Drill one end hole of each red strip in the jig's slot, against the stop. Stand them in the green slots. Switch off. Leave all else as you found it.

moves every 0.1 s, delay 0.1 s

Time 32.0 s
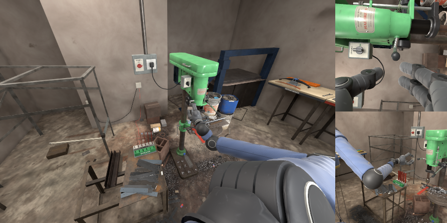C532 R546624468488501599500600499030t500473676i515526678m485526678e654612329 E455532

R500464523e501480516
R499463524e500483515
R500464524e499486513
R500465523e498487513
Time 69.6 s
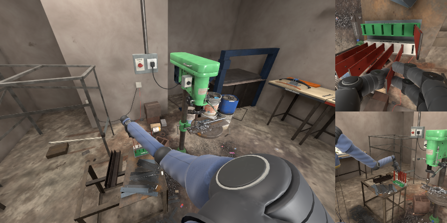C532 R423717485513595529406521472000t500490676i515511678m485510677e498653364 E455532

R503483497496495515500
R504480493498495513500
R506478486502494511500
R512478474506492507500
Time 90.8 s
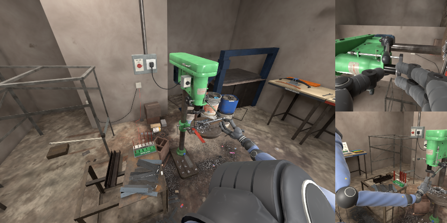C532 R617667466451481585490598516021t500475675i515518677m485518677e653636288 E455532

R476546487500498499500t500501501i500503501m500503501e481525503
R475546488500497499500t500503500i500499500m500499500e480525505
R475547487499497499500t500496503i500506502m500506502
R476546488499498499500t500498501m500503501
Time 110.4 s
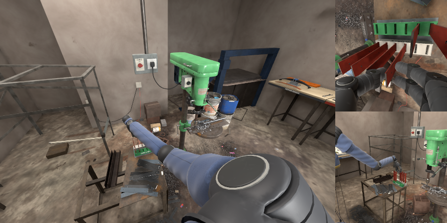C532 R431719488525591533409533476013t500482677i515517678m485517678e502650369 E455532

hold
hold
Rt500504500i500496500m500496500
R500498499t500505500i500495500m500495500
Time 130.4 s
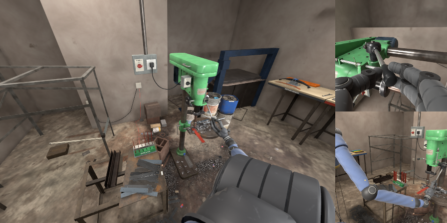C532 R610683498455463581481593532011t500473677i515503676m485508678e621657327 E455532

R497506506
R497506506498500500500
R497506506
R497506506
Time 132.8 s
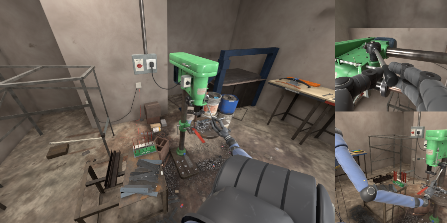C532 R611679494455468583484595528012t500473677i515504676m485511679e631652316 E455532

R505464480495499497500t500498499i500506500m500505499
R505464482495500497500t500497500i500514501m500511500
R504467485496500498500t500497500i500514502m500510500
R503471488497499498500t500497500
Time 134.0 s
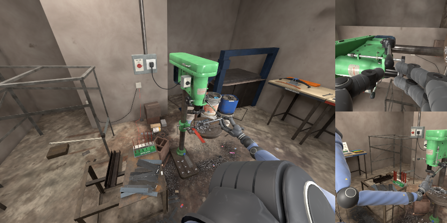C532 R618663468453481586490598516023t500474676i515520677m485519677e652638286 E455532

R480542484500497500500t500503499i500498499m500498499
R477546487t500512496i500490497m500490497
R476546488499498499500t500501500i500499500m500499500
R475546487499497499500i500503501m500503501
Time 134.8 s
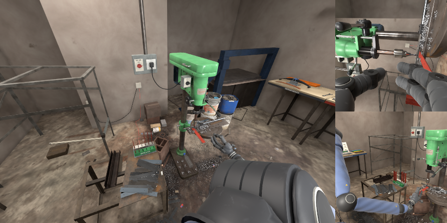C532 R600702456448482583490598515021t500477676i515521678m485521678e638654287 E455532

R478541493500498499500
R481535497
R485526501499499499500
R490518502
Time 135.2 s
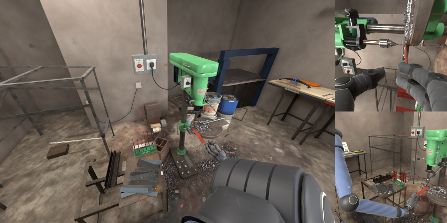C532 R592719454446482582490598515022t500477676i515521678m485521678e630661291 E455532

R495508502
hold
R499499499
hold
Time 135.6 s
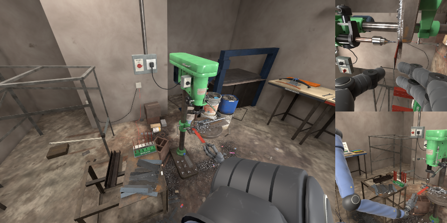C532 R590723455445483582490599514022t500477676i515521678m485521678e629662292 E455532

hold
hold
hold
hold
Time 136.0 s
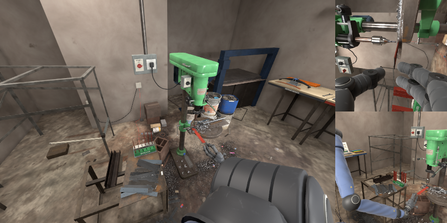C532 R590723455445483582490599514022t500477676i515521678m485521678e629662292 E455532

hold
R498498504
R497498510t500503500i500496500m500496500
R495498516t500503499i500497499m500497499
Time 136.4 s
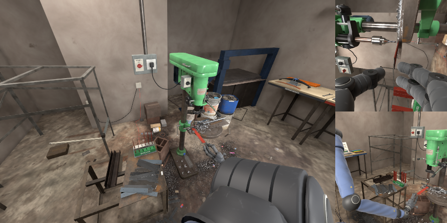C532 R590723456445483582490599514022t500477676i515521678m485521678e628662294 E455532

R494499520500500499500t500512496i500490497m500490497
R494499521t500501500i500499500m500499500
R493498520t500509497i500493498m500493498
R494498516t500496503i500503502m500503502
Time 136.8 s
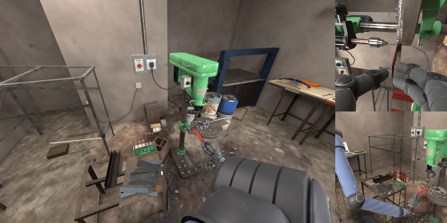C532 R587723464445483582491599514009t500484674i515515677m485515677e625663302 E455532

R495497512t500503499i500497499m500497499
Rt500495503i500504502m500504502
R499498501
R499498499m500503501
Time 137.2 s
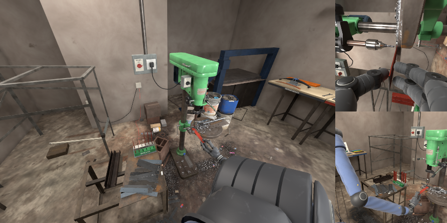C532 R586723469445483582491599514009t500484676i515515677m485515677e624663305 E455532

Rt500503500i500497500m500496500
Rt500505500i500495500
Rt500505500i500495500m500495500
Rt500505500i500495500m500495500
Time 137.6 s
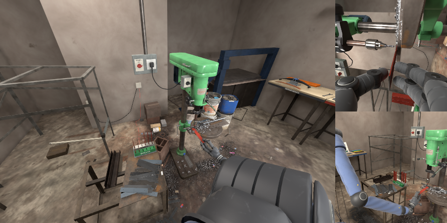C532 R586723469445484582491599514006t500485677i515514678m485513678e624663305 E455532

R500498499t500505500i500495500m500495500
Rt500505500i500495500m500498500
Rt500510495i500492496m500492496
Rt500520489i500484492m500484492
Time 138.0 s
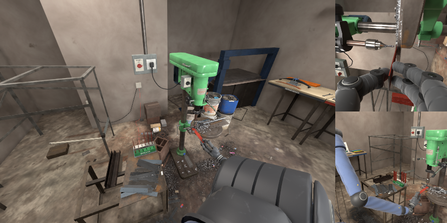C532 R586723469445484582491599514000t500488677i515511679m485511679e624663305 E455532

Rt500528482i500477487m500477488
hold
Rt500527484i500477489
Rm500478489
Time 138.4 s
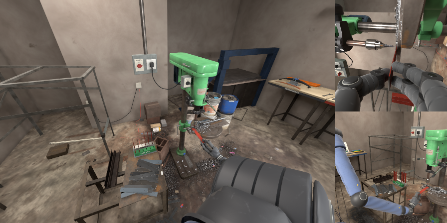C532 R586723469445484582491599514000t500490676i515510677m485510677e624663305 E455532

hold
hold
R501498496
R502497491
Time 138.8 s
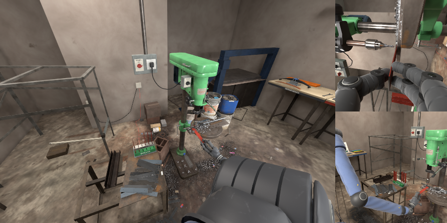C532 R586723469445484582491599514000t500490676i515510678m485510677e625663305 E455532

R505496483500500500500
R508494476500500499500e510498479
R510493468500500499500
R510492462499500500500
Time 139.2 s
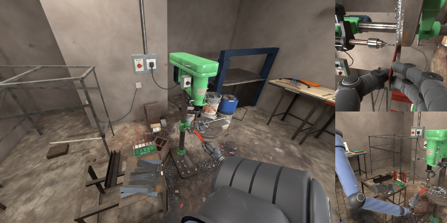C532 R588721461445485582493599513000t500490676i515510678m485510677e630660295 E455532

R503491461498500502500
R494490464496500504500
R478489471493500506500
R462488478489500507500
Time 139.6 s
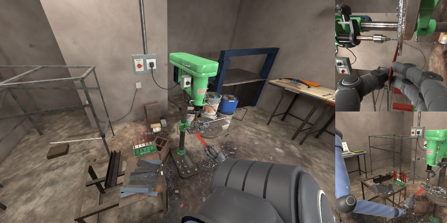C532 R588718446446489583490599507000t500490676i515510678m485510677e637656280 E455532

R451487485486501508500e500500479
R448488488484502509500
R448489494484503509500
R448490499485504509500
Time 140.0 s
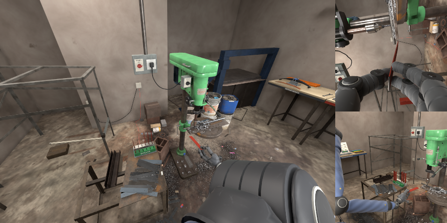C532 R568714440449501586478596485000t500490676i515510678m485510677e637657271 E455532

R449491505485506508500
R450492508484507507500
R451492509484507507500
R451492509485507508500e474522512
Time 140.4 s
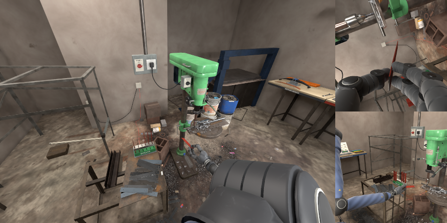C532 R547712442456516588465587466000t500490676i515510678m485510677e630664273 E455532

R451492509485507508500e471523515
R450492509484507507500e470522520
R451491509484507507500
R451492509484508507500
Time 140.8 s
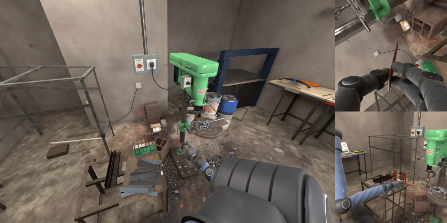C532 R527710446463533587451573452000t500490676i515510678m485510677e617673280 E455532

R451492509484508507500
R451491510484507507500
R452492510484507507500e457518533
R452492509484507507500e450519532
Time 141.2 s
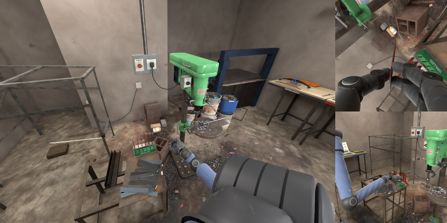C532 R506707451468549581439555443000t500490676i515510678m485510677e600682293 E455532

R451491509484508508500e445518532
R452491510484508508500e439516531
R452491510484507507500e430515529
R452491509484507507500e421513526
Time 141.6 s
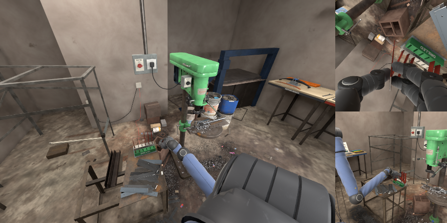C532 R486705455471564571427533441000t500490676i515509678m485510677e574689305 E455532

R452492509484507507500e415510523
R452493508485508507500e413505520
R453495505487509508500e427500516
R454498502490510508500e449496514
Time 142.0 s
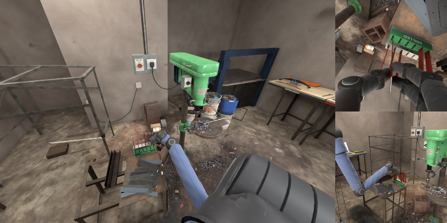C532 R466703458471576559418512444000t500491675i515509678m485510677e541691313 E455532

R458502498493511508500e476496513
R461505495496512507500e495496512
R470504494498510506500e504497510
R477503494499508504500e503497508
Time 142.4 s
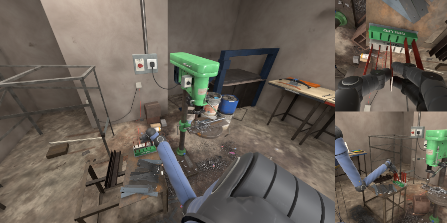C532 R448706458472578556409498458000t500491675i515509678m485510677e536690318 E455532

R488501496500504502500
R495499498501501501500
R500498499
hold
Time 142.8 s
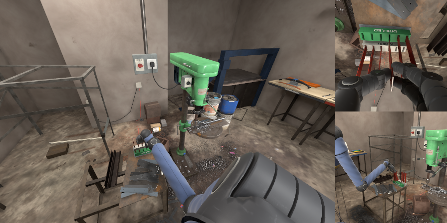C532 R444707457473578557407495463000t500491675i515510678m485510677e536689319 E455532

hold
hold
hold
hold
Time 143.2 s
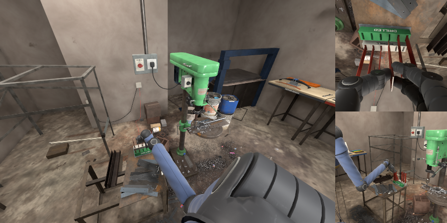C532 R444707457473578557407495463000t500491675i515510678m485510677e536689319 E455532

R501497498t500526486i500477488m500477489
hold
hold
hold
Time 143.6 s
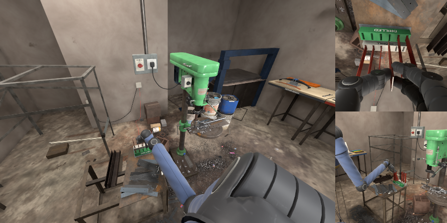C532 R444707457473578557407495463000t500491675i515510678m485510678e536689319 E455532

hold
hold
hold
hold
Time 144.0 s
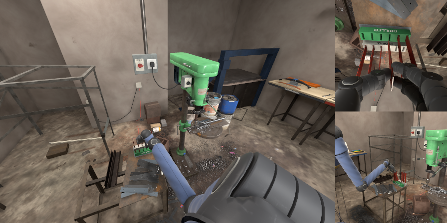C532 R444707457473578557407495463000t500491675i515510678m485510678e536689319 E455532

hold
hold
hold
hold
